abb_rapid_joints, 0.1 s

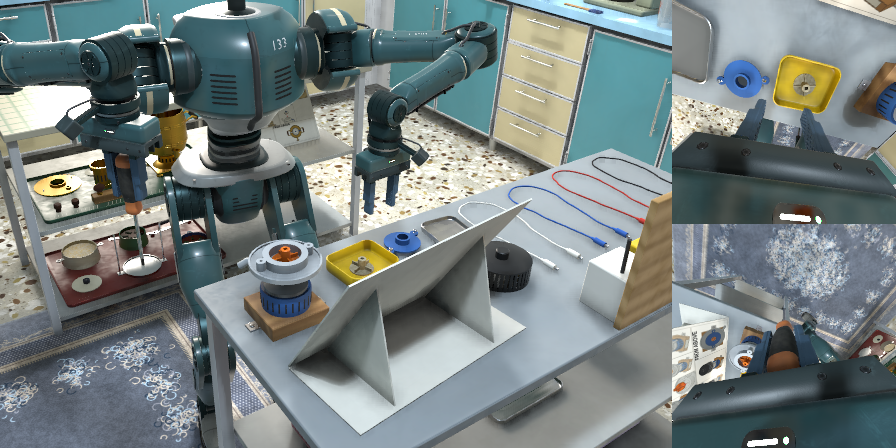R joints 117 54 -99 91 -74 103 -100, 471 -309 324, 0 1 -100, -68 -73 0, 29. L joints 104 52 -110 125 -88 77 -94, 366 189 143, 0 -1 -100, 27 -96 1, 49. Torso joints 398. Base. Camera 1437 -393 822, -78 35 -51, 40 92 2
T_ROB_R: MoveAbsJ [117.3,54.4,-99.3,90.7,-73.6,102.7,-99.9], vmax, fine, tool0;
T_ROB_R: g_MoveTo 28.9;
T_ROB_L: MoveAbsJ [103.9,52.0,-110.4,124.5,-88.0,76.8,-93.7], vmax, fine, tool0;
T_ROB_L: g_MoveTo 49.5;
Set_torso [398.0];
Set_base [0.0,0.0,0.0];

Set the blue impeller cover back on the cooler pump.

T_ROB_R: g_MoveTo 0.0;
T_ROB_L: MoveAbsJ [102.2,61.8,-113.3,128.4,-92.7,76.4,-96.6], vmax, fine, tool0;
Set_base [-0.2,0.1,0.0];
